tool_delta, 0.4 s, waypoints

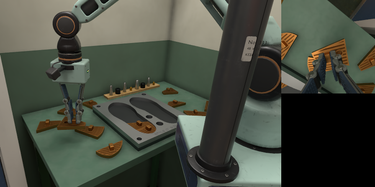R -192 341 587, 0 100 -1, -100 0 0, 12. Base. Camera 1284, 2 39 92, 100 -5 0

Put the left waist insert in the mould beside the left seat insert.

R469447499500499581488
